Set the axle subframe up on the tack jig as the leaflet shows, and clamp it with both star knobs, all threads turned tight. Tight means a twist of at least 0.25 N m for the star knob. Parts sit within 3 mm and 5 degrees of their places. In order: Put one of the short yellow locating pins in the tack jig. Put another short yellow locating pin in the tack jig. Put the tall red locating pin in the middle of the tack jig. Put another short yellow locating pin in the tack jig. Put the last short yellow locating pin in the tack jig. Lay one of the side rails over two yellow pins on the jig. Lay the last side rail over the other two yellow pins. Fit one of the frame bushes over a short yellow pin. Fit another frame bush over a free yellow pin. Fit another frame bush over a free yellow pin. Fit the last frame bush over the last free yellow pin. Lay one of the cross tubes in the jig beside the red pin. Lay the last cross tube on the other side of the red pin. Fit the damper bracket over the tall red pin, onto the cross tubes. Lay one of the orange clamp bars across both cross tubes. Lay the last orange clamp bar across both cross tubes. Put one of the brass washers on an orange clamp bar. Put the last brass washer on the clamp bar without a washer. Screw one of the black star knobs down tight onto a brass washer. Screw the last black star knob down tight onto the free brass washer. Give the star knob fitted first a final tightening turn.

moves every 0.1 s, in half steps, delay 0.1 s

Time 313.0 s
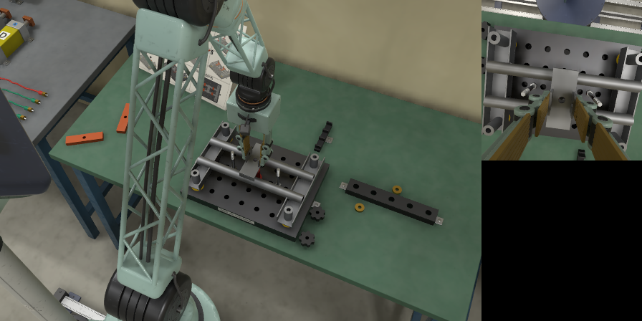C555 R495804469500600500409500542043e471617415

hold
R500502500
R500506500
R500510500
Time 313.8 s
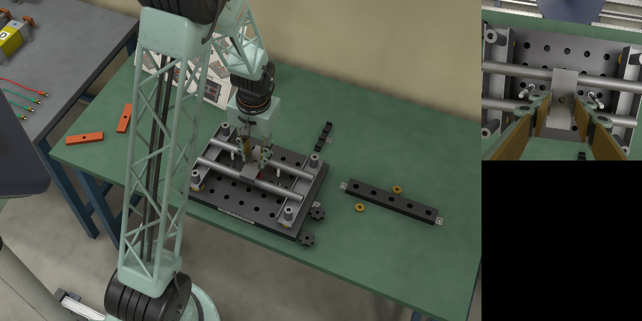C555 R495807469500600500409500542043e472619418

R500524500
R500520500
R500510500
R500504500
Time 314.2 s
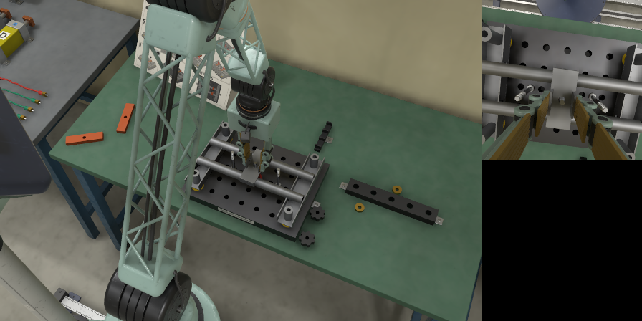C555 R495812469500600500409500542043e474621422

R500502500
hold
hold
R500504500500500500512
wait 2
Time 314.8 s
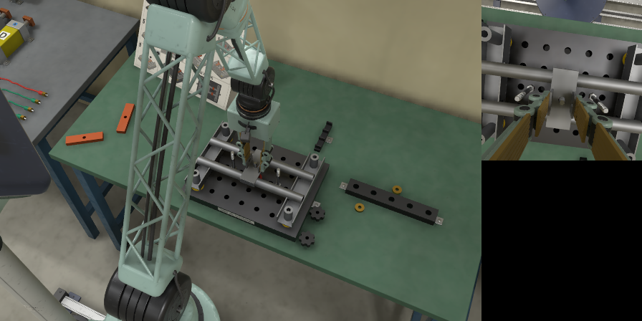C555 R495812469500600500409500542043e474621422

hold
hold
hold
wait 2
R500468500500498500500
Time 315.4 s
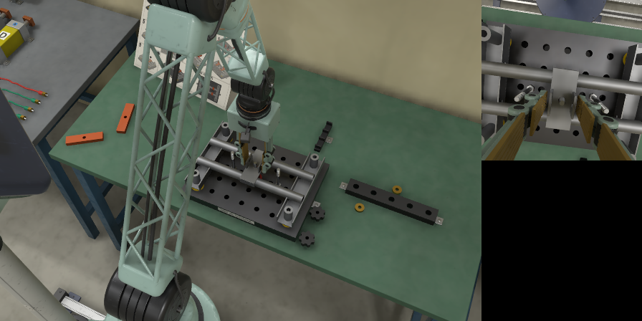C555 R495812469500600500409500542055e474621422

R496438502500492500486
R487432511500472500500
R478454526500450500500
R472476532498434500500
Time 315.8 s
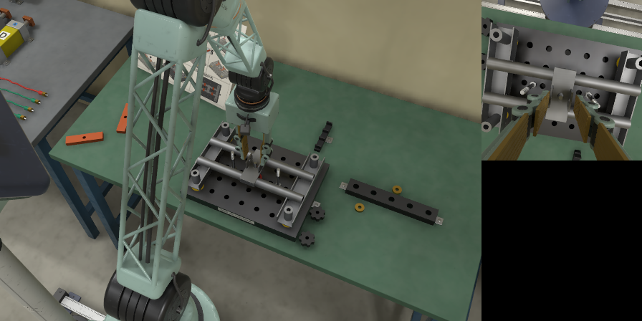C555 R494802470500600501406500534041e469616414

R470488530498428500500
R468498534500428502500
R468500534500428502500
R468500532500428502500
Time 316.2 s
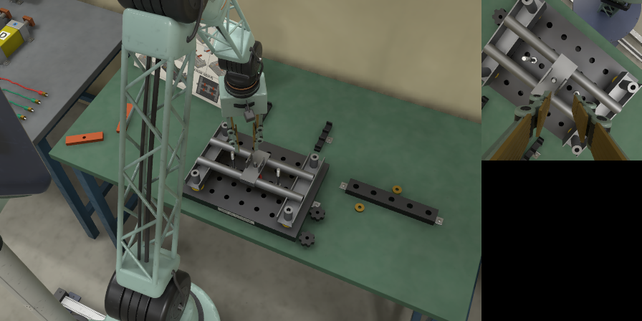C555 R488799477500600500401500484041e465616415

R470502534502430502500
R470502532502430502500
R470504532502430502500
R470518532502432502500
